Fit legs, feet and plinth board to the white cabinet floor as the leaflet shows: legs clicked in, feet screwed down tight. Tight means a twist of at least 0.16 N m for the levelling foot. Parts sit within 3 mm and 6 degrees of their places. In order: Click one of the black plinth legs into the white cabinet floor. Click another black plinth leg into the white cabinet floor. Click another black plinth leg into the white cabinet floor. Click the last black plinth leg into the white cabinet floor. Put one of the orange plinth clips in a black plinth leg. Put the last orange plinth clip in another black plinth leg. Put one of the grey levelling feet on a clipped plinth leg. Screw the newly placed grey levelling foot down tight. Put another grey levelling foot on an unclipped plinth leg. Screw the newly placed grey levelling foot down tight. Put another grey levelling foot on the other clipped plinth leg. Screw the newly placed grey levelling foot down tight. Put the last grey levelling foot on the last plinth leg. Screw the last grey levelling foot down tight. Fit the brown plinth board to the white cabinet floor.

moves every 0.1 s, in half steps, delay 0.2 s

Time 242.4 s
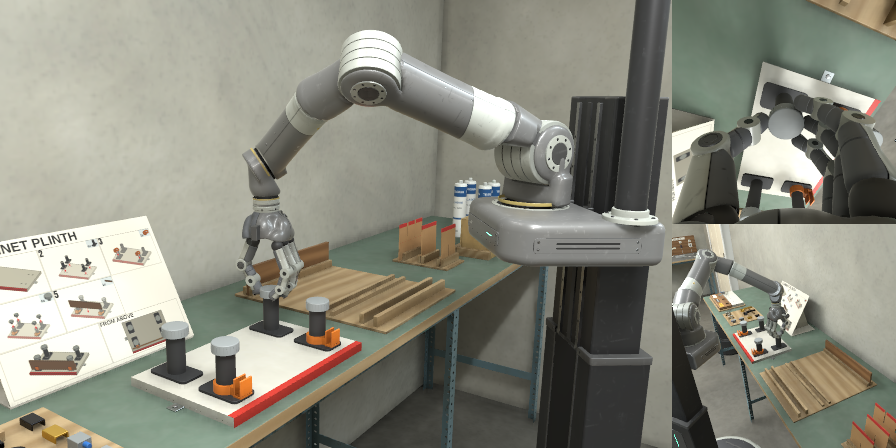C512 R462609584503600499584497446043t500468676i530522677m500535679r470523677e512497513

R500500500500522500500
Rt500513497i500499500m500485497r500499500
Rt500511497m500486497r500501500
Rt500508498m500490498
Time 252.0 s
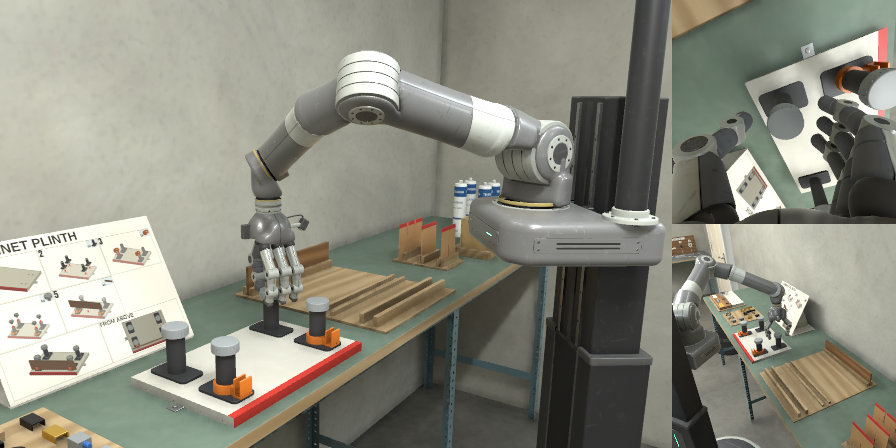C512 R463610584502600498554497416088t500444676i530554678m500555678r470553678e511501511

R502464506500494500500t500512500i500488500m500488500r500488500
R501450516502484499500t500512500i500488500m500488500r500488500
R500454536502468499500t500512500i500489500m500488500r500489500
R500474553501450497500t500510500i500494500m500489500r500495500
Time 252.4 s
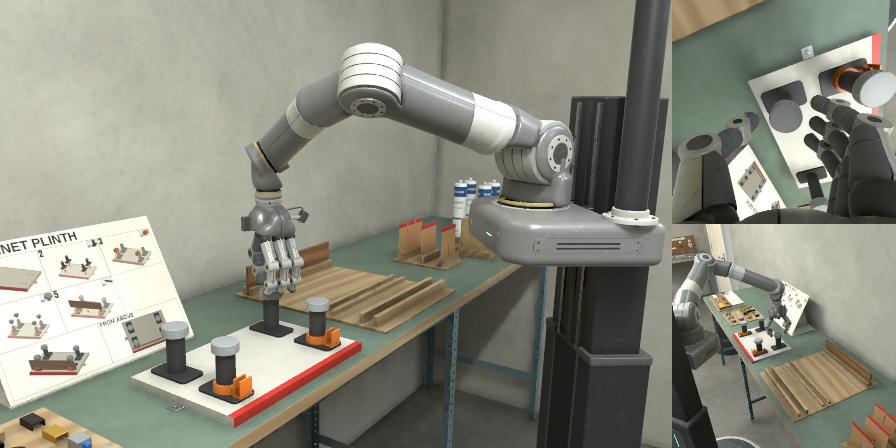C512 R463603586502600498559498419063t500456676i530540678m500542678r470539678e513496512

R502492574501432497500t500505500i500495500m500495500r500496500
R501498591502416499500t500501500i500498500m500499500r500499500
R504500599503408498500t500507498i500495499m500498499r500495499e485478585
R505500603503402498500t500502500i500499500m500498500r500499500e489480587
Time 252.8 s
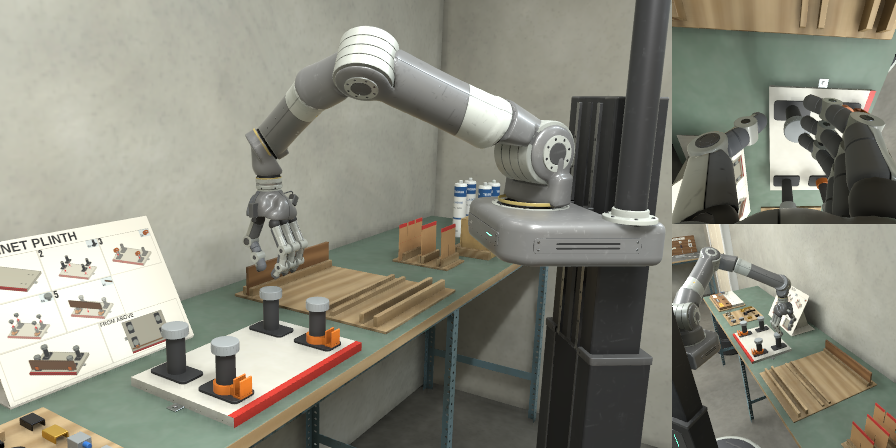C512 R463600602504600501591497458046t500464676i530532678m500534678r470533678e510489527

R504500606504400499500t500506499i500497500m500497500r500498500e495478593
R504498606503400501500t500499500i500501500m500499500r500501500e502478595
R504498606503398498500r500501500
R504498606503398498500
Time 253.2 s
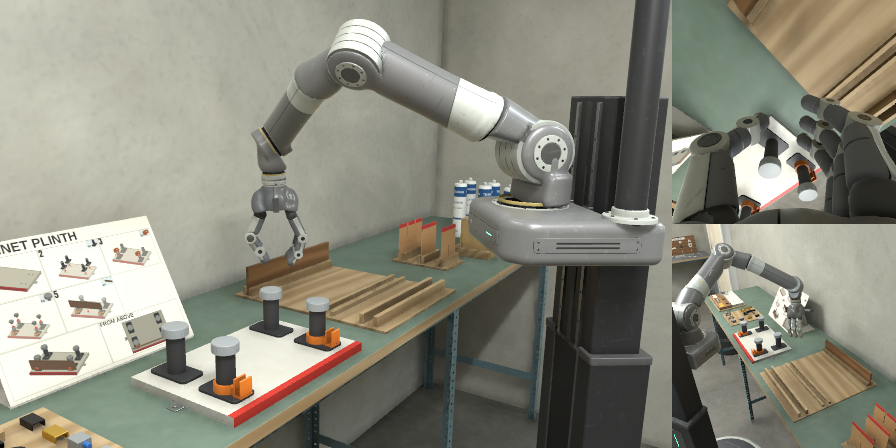C512 R464600625503600505594496532039t500469675i530530678m500531678r470531678e509484548

R504500606504400495500
R504498606504400492500
R503498604505400489500
R504500606505400489500
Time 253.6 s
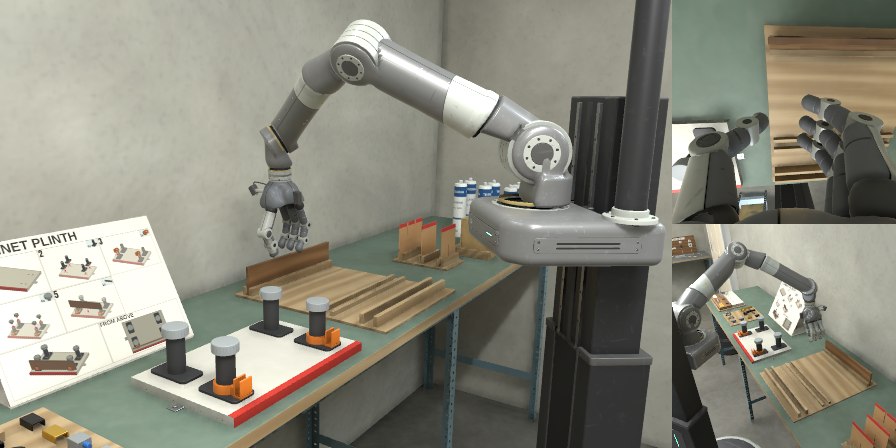C512 R465599649502600509544491589041t500467675i530531678m500531678r470532678e511483570

R503500604505402489500
R504500606505400489500
R504500599505404489500
R504502591505414489500
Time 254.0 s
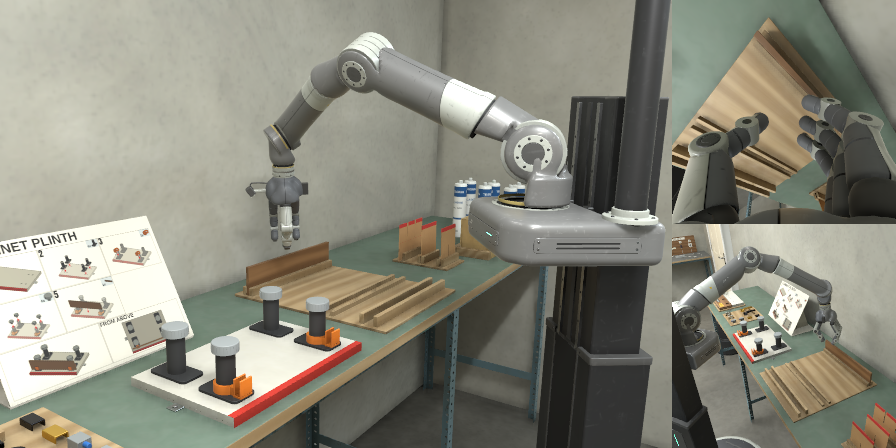C512 R465599673502599514468487594042t500467675i530531678m500531678r470532678e516488590

R504510577504428492500
R502522559504442495500
R501528538502462496500
R500528517502482499500
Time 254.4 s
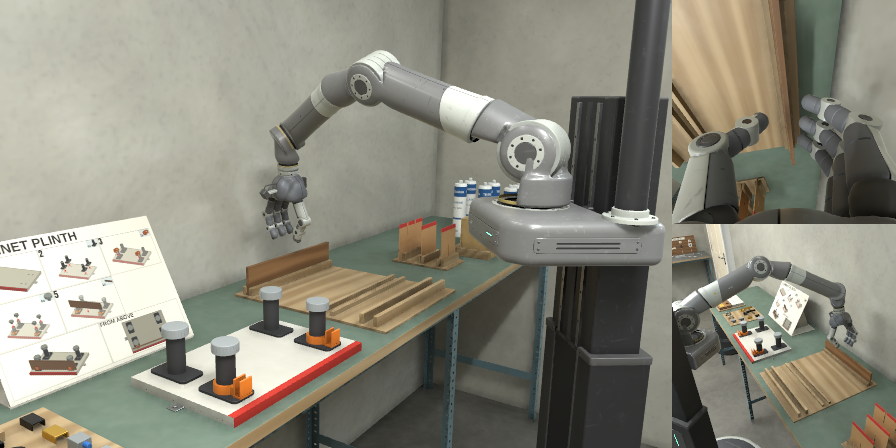C512 R466602690500599517421489561042t500467675i530531678m500531678r470532678e521496605

R499522506
hold
R502502499500500500500
hold
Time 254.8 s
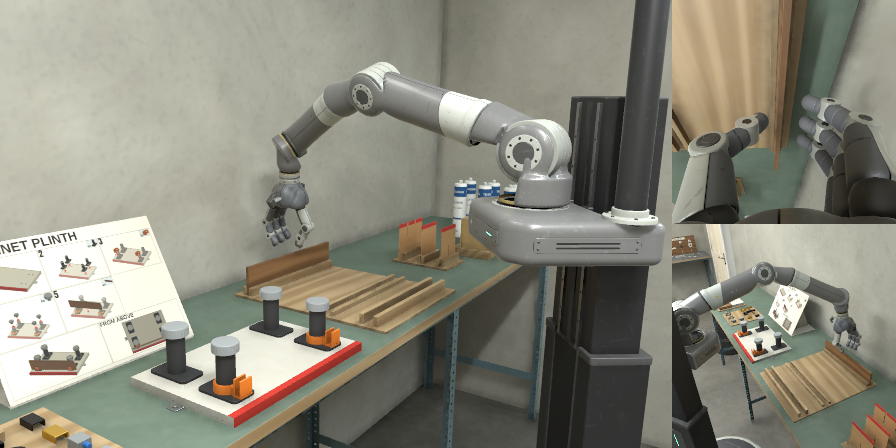C512 R466606693499598517417489554042t500467675i530531678m500531678r470532678e521500608

R499500498
hold
hold
hold
hold
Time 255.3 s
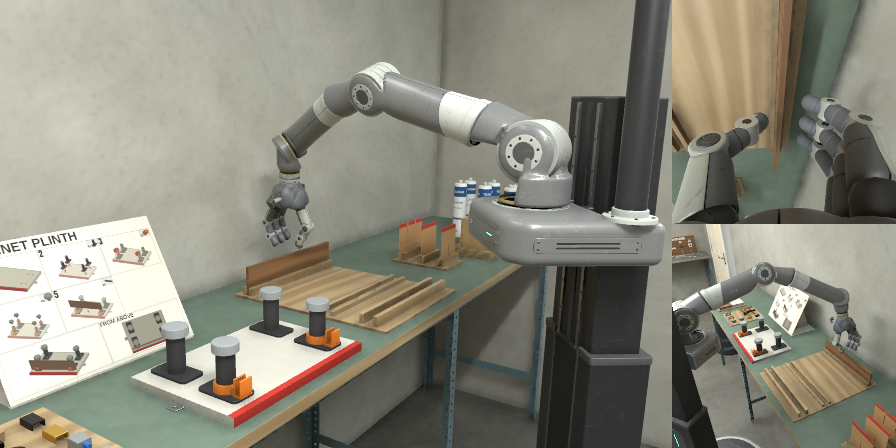C512 R466606693499598517417490554042t500467675i530531678m500531678r470532678e521500608

hold
R503514501t500504500i500495500m500496500r500496500
R504530502
R502544503i500495500m500496500r500496500
R501550504t500504500i500495500m500496500r500496500
R501548502500502500500t500504500i500495500m500496500r500496500
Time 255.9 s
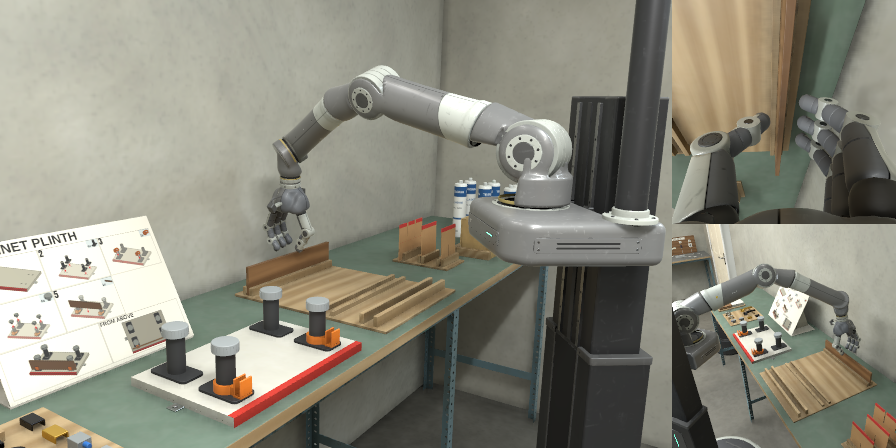C512 R467612693499598517417490554035t500470675i530527678m500528678r470528678e521503609

R500534500i500495500m500496500r500496500
R500518500t500504500i500495500m500496500r500496500
Ri500495500m500496500r500496500
Rt500504500i500495500m500496500r500496500
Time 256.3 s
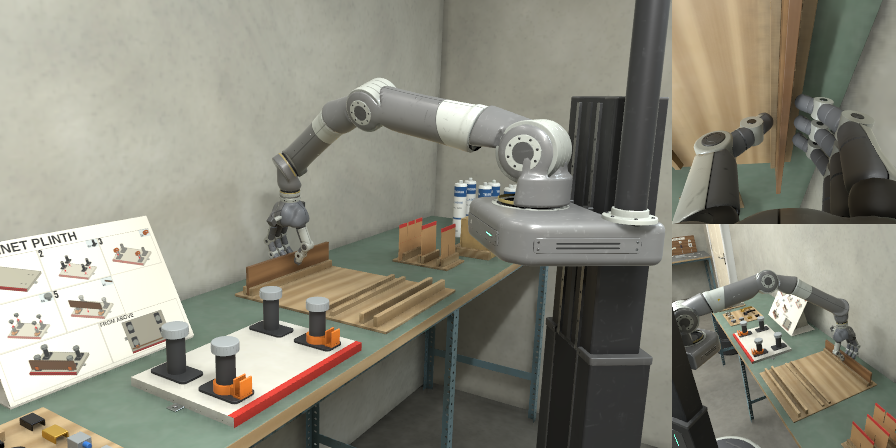C512 R467620693499599517417490555026t500474675i530521678m500523678r470524678e520509610

Ri500495500m500496500r500496500
Rt500504500i500495500m500496500r500496500
Ri500496500m500496500r500496500
Rt500504501m500496501r500496501
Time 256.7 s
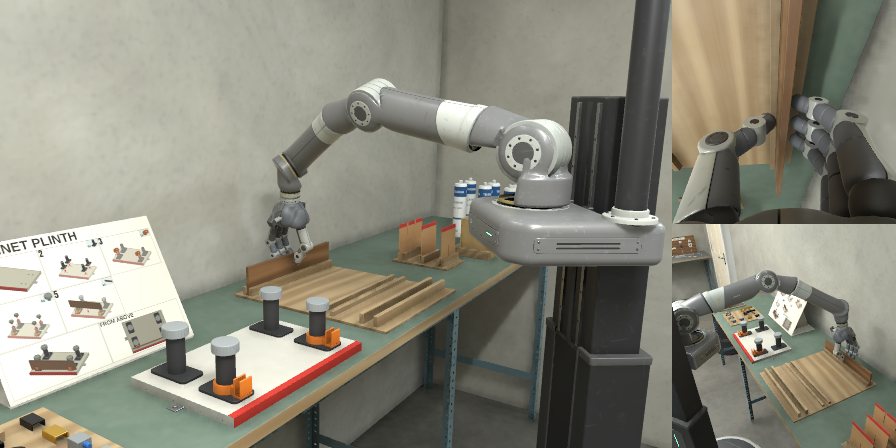C512 R467620693499599517417490555018t500478675i530515678m500518678r470519678e520509610

Rt500504501m500496501r500496501
Rt500504500m500496500r500496500
Rt500501500m500499500r500499500
Rt500512495i500493497m500494497r500493497
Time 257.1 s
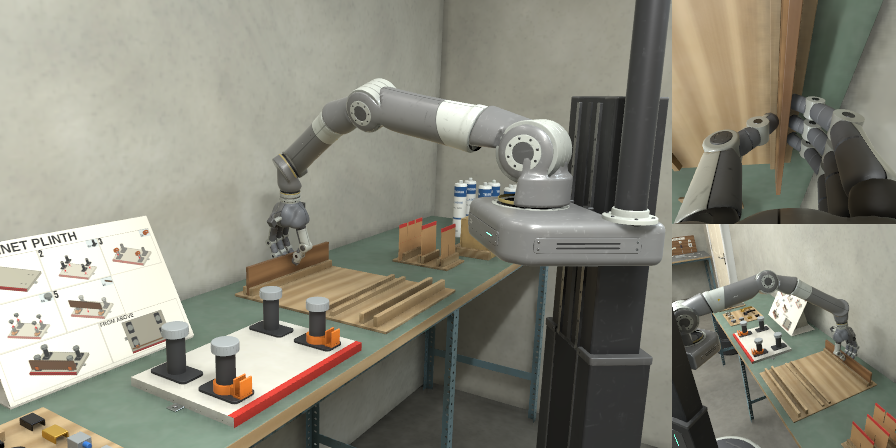C512 R467620693499599517417490555009t500482676i530513678m500514678r470514679e520509610

Rt500522490i500487495m500488495r500488495
R502496499t500524488i500486494m500487494r500487494
R500484500t500521489i500487495m500489495r500489495
R500470500t500520491m500489496r500489496
R500446500t500519491r500490496
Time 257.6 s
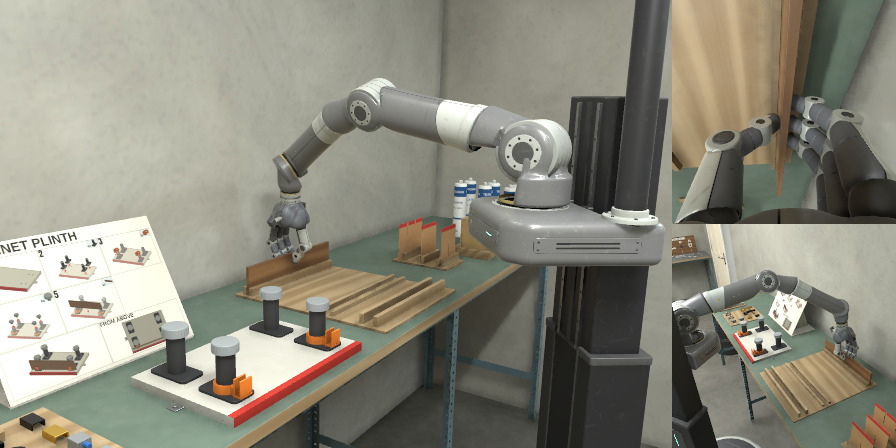C512 R467619693499599517417490555004t500484675i530512678m500512677r470512677e521508610

R501422494
R502408482t500518491i500488495m500490496
R502412464t500518492i500489496
R502426436t500517492m500491496r500491496e500418440
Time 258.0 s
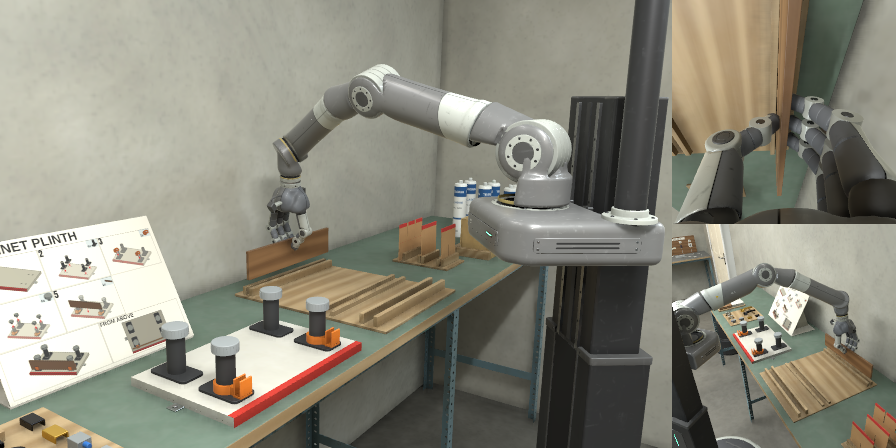C512 R467604692499598517417489555004t500484675i530511678m500512678r470512677e522497607

R506444406
R509466385r500491497
R509482375t500516493i500490496m500491497
R510488372
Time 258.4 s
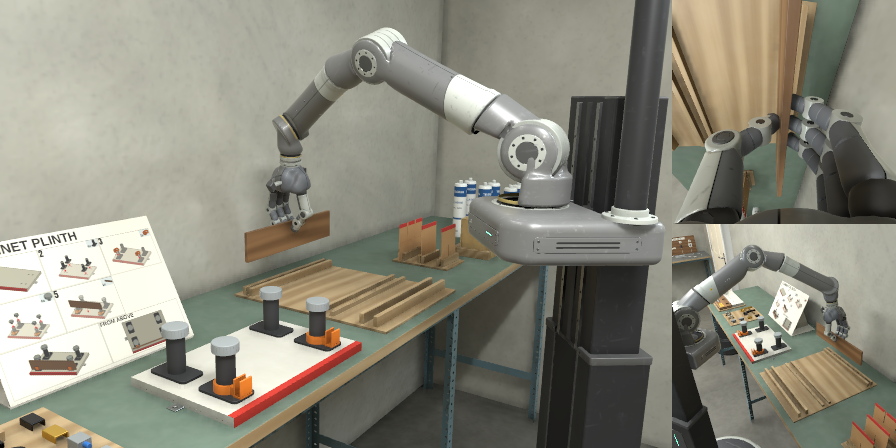C512 R468591673498598518417489555004t500484675i530511678m500512677r470512677e523478591

R508488373
R509488371t500515493
R509490371t500515494m500492497r500492497
R510492372t500514494i500491497m500493497
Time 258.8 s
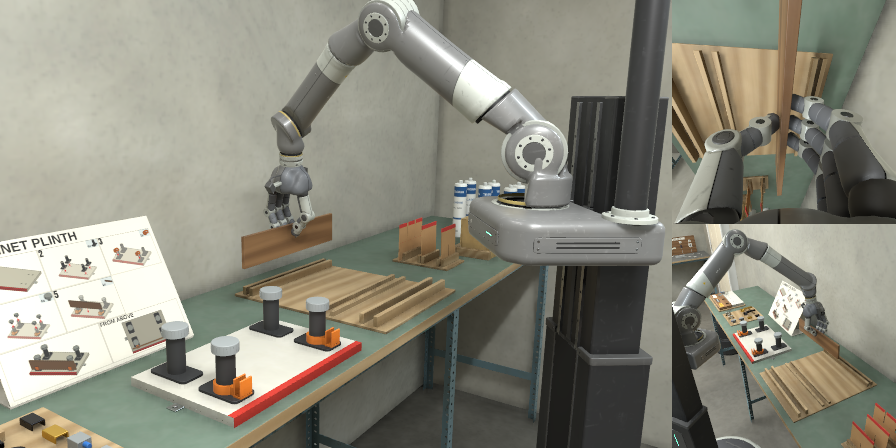C512 R470589645498598518417489555005t500484675i530511678m500512678r470512678e526464573

R511492374r500493497
R513494373t500513494i500492497
R513494373
R513496373t500512495m500494498
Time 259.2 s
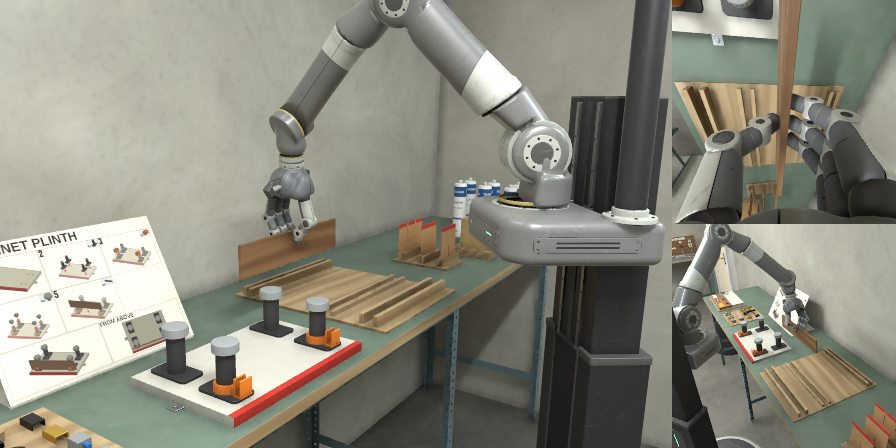C512 R473588616499598518417489555005t500484675i530511678m500512678r470512678e532455557

R514498374r500494498
R514500375
R515498373
R515498373e531490435
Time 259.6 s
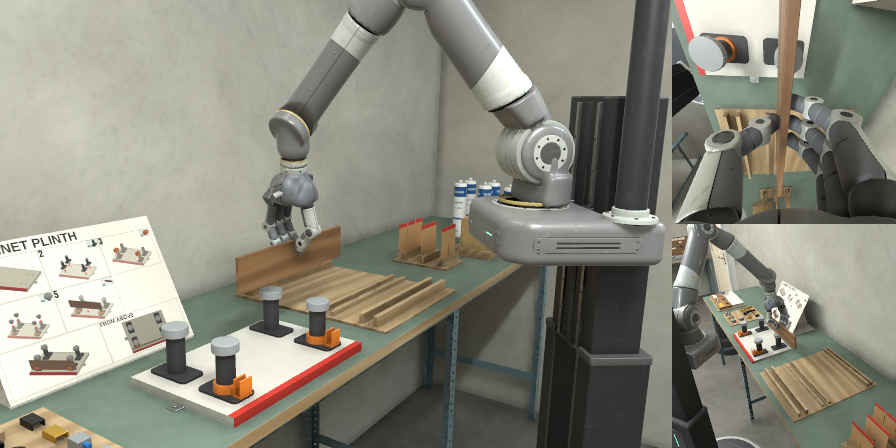C512 R476587588499598518417489555005t500484675i530511678m500512678r470512678e539450542

R515500373
R515500373
R515500376t500511496i500493497
R516500378
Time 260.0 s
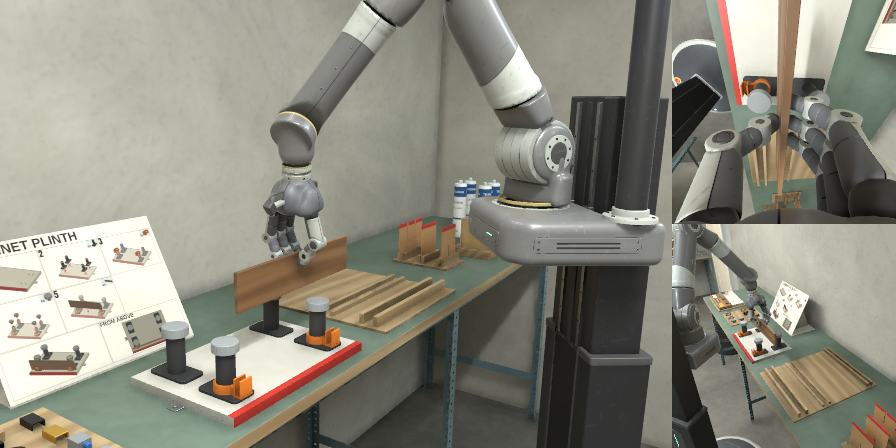C512 R479587560499598518417489555005t500484675i530511678m500512678r470512678e546448528

R514500379
R509506400m500495498
R503516426
R492532464
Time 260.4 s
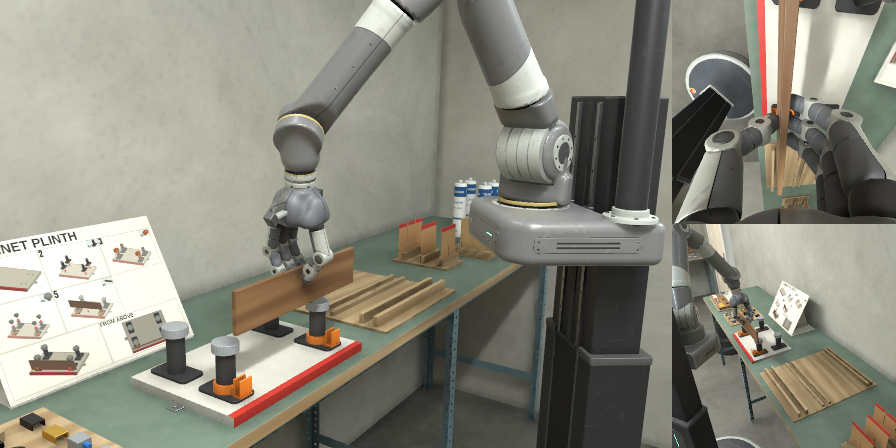C512 R482588534499598518417489555005t500483676i530511678m500512678r470512678e551449518

R483546492t500510496i500494497r500495498
R483552507
R485550510
R490540507
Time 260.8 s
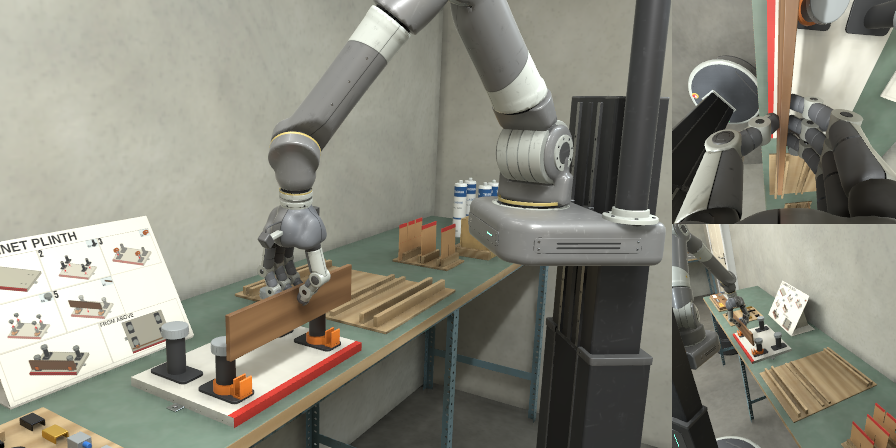C512 R480597530500598518417490555005t500483676i530511678m500512678r470512678e545455513

R496528505
R499514503t500511495i500493497r500494497
hold
hold
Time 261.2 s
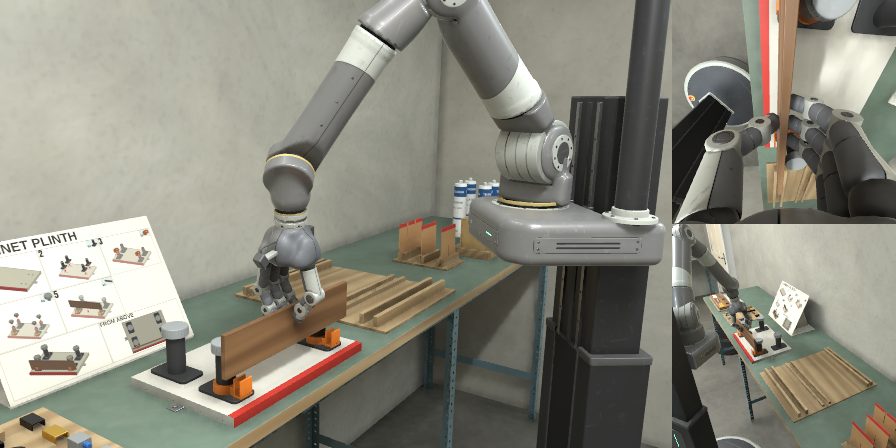C512 R478604531499598517417490555005t500483676i530511678m500512678r470512678e540459513

Rt500512495i500492497m500494497
Rt500514494m500493497r500493497
Rt500515494i500491497r500492497
hold
Ri500491496
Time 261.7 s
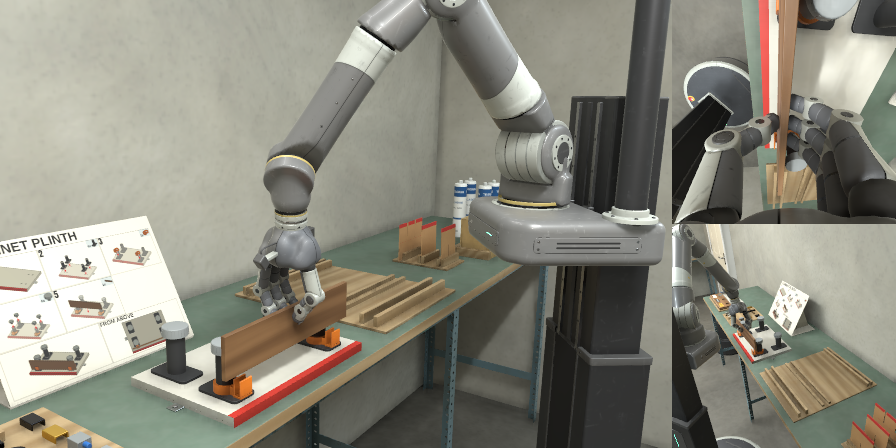C512 R478604531499599517417490555005t500484675i530511678m500512678r470512678e540459513

hold
hold
R500504500
R499512498500502500500
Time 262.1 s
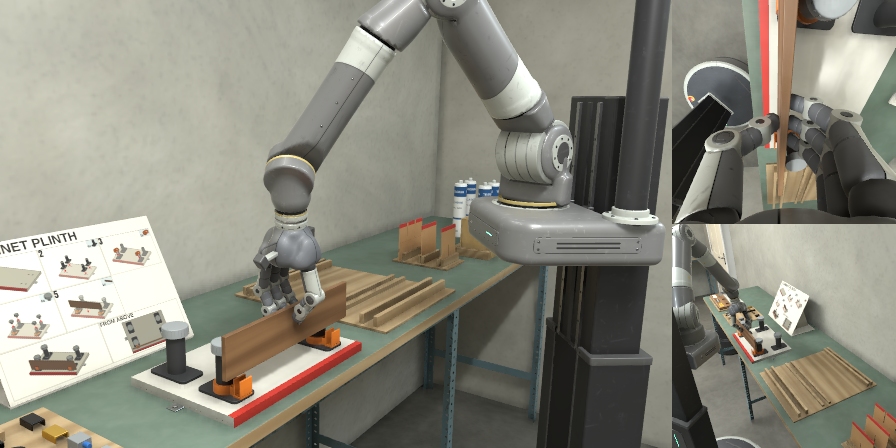C512 R478604531499599517417490555005t500484675i530511678m500512678r470512678e540459513

R499516498t500514494
R500514500
R500512500
R500510500
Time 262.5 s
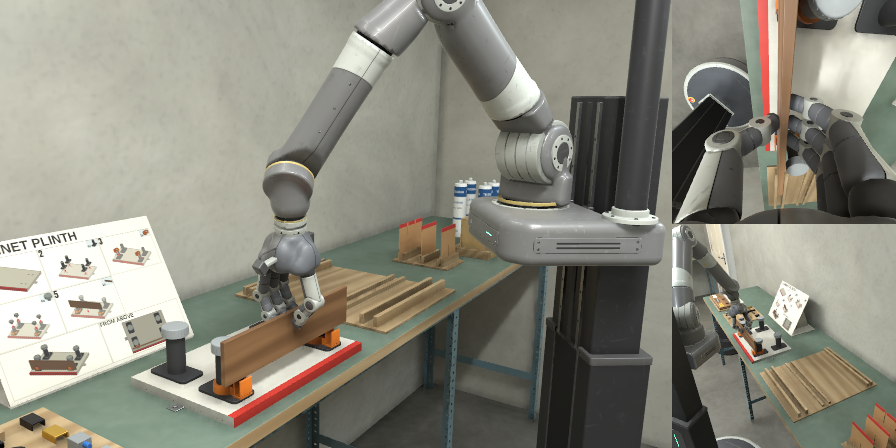C512 R478608531500598517418490556005t500484675i530511678m500512678r470512678e538461512

R500506500
hold
hold
hold
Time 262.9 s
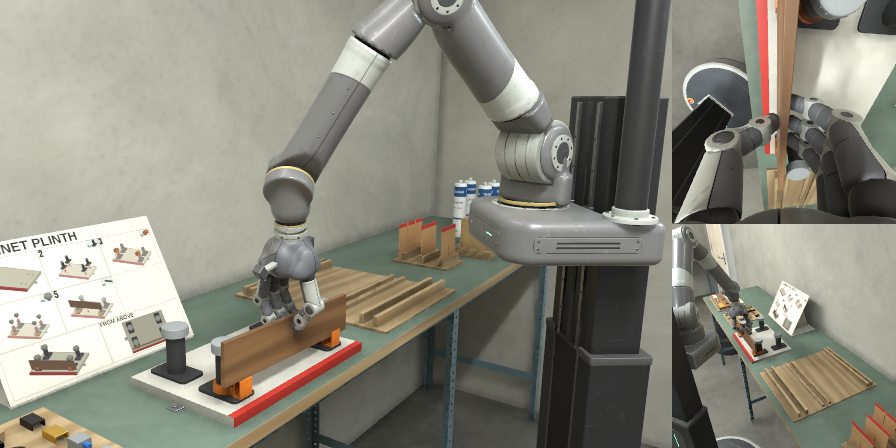C512 R478609531499599517418490556005t500484675i530510677m500512678r470513678e537462512

R500508500
R500516500
R500520500
R500520500
R500526500t500515494m500492497r500491496
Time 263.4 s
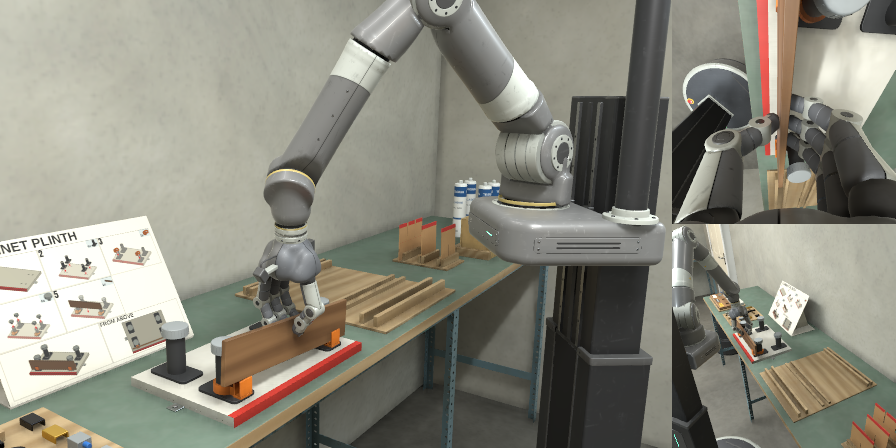C512 R478611531499599517418490556005t500484675i530510677m500512678r470513678e536463511

R500530500t500516493i500490496r500490496
R500522500m500491496r500489496
Rt500517493m500490496
Rt500519491i500489496
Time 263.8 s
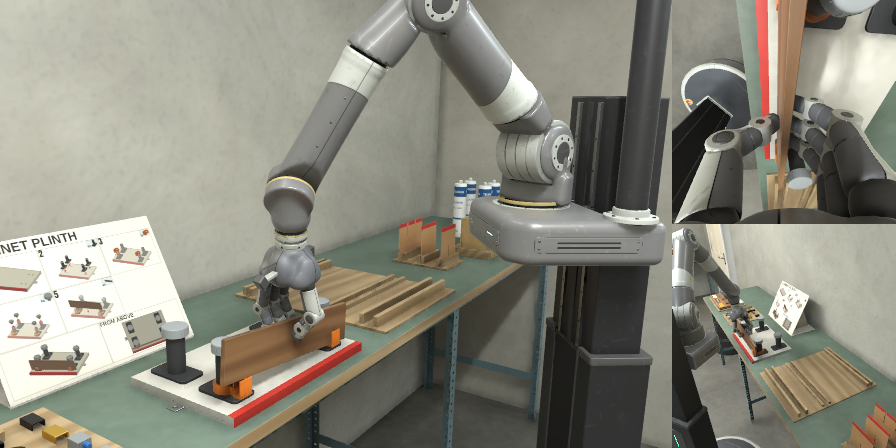C512 R478614530499599517418490556004t500484675i530511677m500512678r470513678e534465511

R500512500500502500500
hold
Rm500489496
Rt500520491r500488495
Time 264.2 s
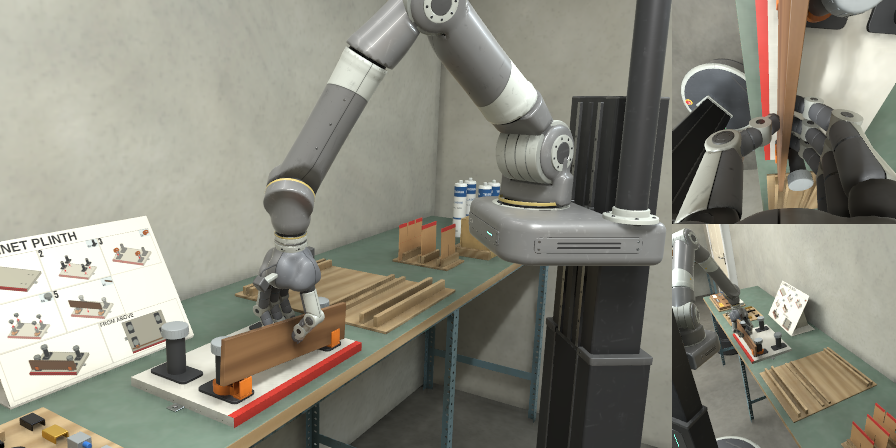C512 R478614530499599517418490556004t500485674i530511677m500512678r470513678e534465511

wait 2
R499502503
R499490503
R500478500
R500466500
R501464502t500518491
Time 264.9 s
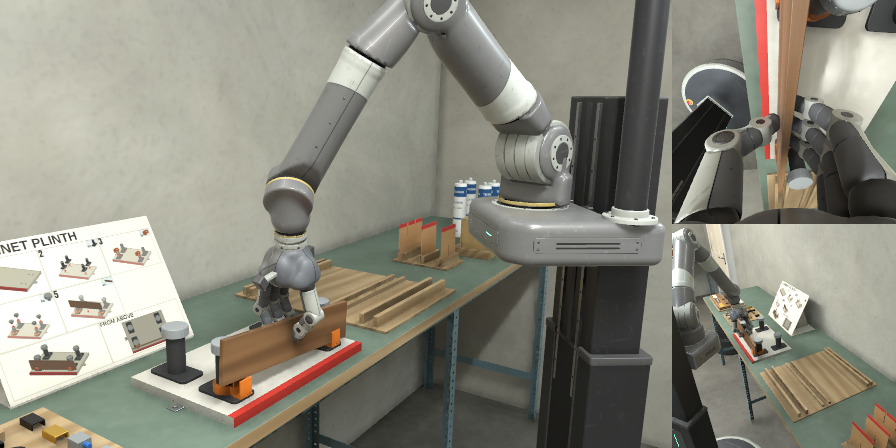C512 R478612531499599517418490556004t500485675i530511678m500512678r470513678e536463511

R500466500
R500470500
R500474500t500517492m500490496r500489496
R500488500
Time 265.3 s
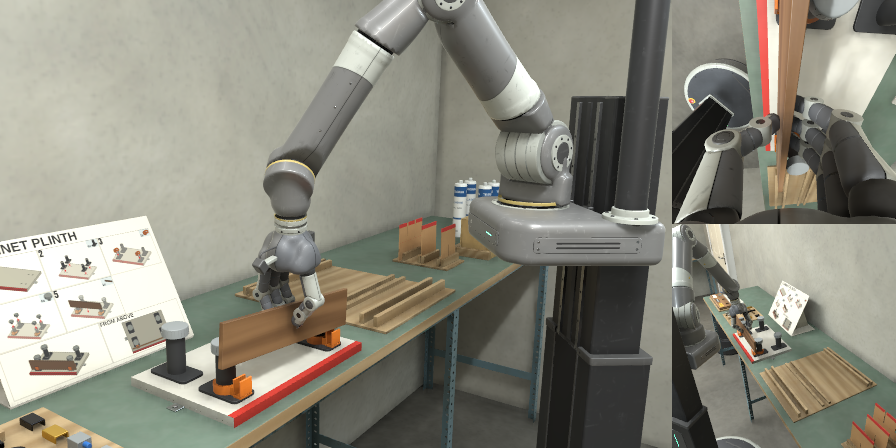C512 R478605531499599517418490556004t500485675i530511678m500512678r470513678e540459513

R500502500
hold
R500502500
hold
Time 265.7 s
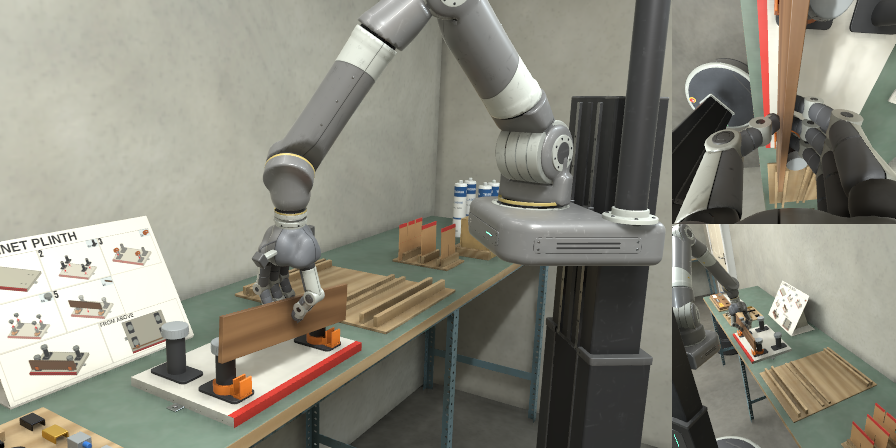C512 R478604531499599517418490556004t500485675i530511678m500512678r470513678e540459513

hold
hold
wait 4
R502504499502498503500t500516493m500491496r500490496
R503510498503498505500
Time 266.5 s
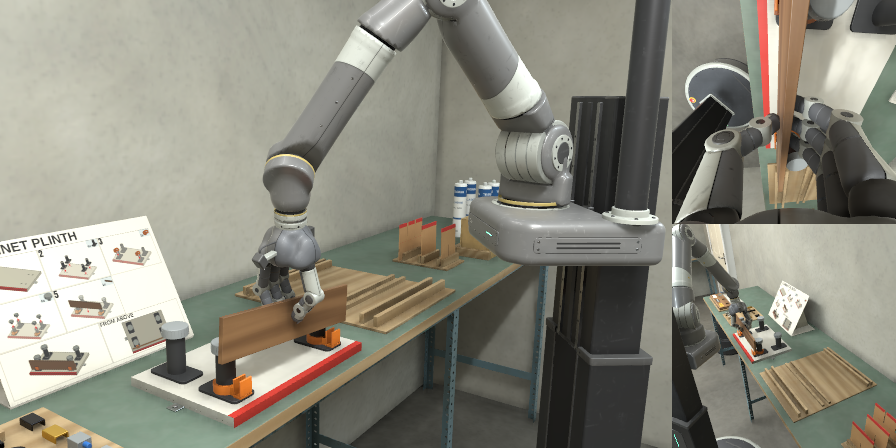C512 R478604531499599517418490556004t500485675i530511678m500512678r470513678e540459513

R505516497502500503500
R502516499501500502500i500489496
R500516500
R500512500
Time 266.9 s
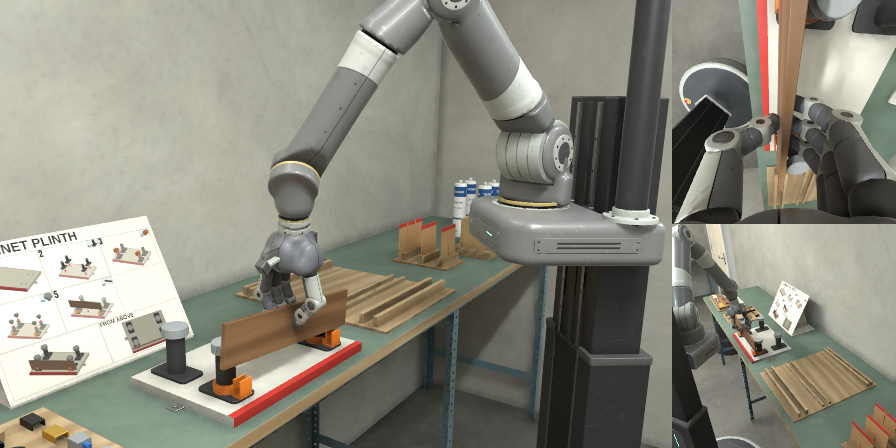C512 R479607530497598519418487555004t500484675i530511678m500512678r470513678e540460510

R500506500
hold
Rt500515494i500490496
hold
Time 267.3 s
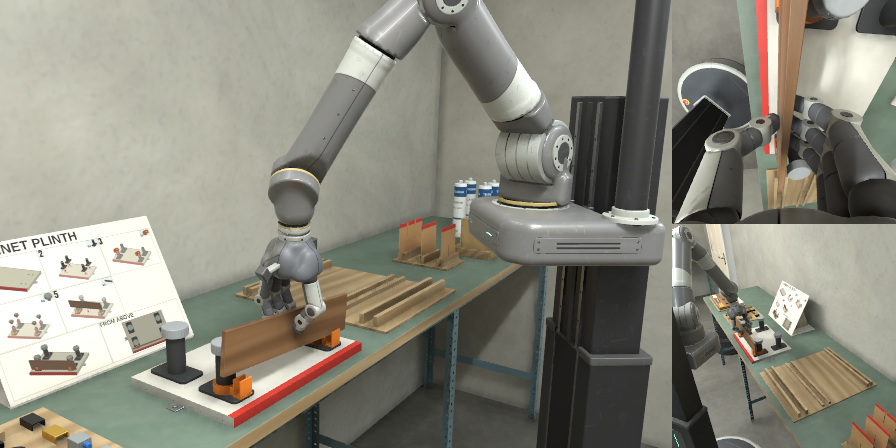C512 R478609530497598519418487555005t500484675i530511678m500512678r470513678e539462510

hold
R500488500t500515494m500492497r500491497
R500476500t500514494r500492497
R503470501i500491496m500493497
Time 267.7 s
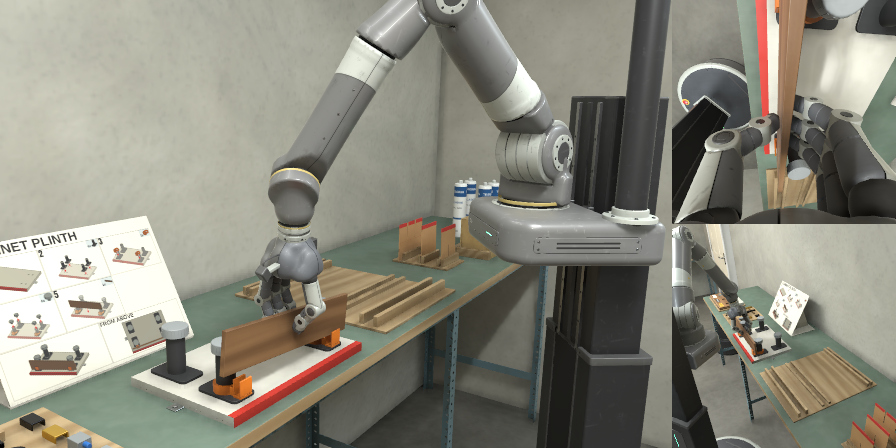C512 R478608530497598519418487555005t500484675i530511678m500512678r470513678e539461510

R503472501
R500486500t500513494
R498500501
R498504501t500513495
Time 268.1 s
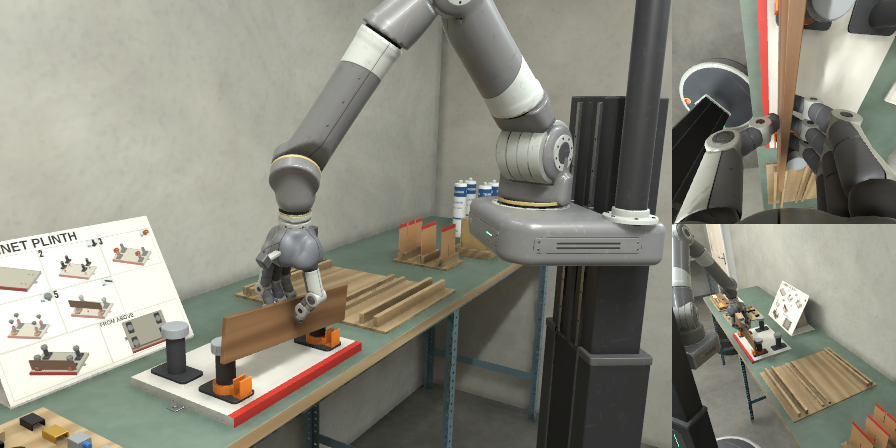C512 R479603530497598519418486555005t500484675i530511678m500512678r470513678e542458511

hold
hold
hold
hold
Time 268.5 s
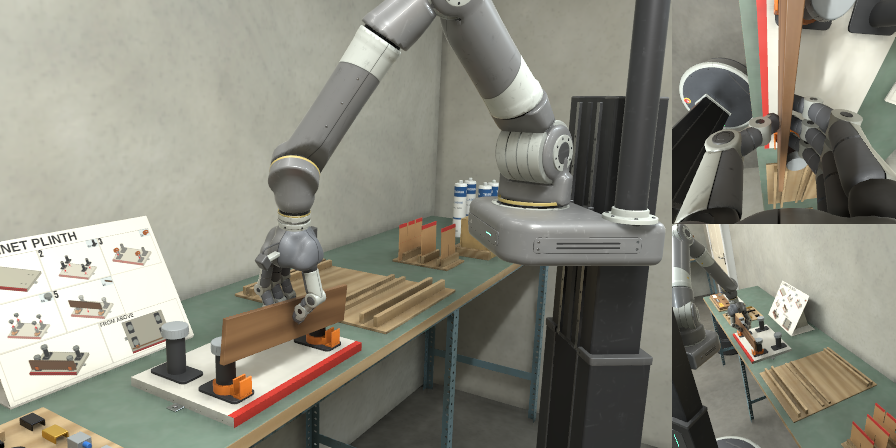C512 R479604530497598519418487555005t500484675i530511678m500512678r470513678e542458511

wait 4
R500502500502500499500
R500506500503500498500
R500510500503502498500
R500512500502502496500
R500514500m500494498r500493497
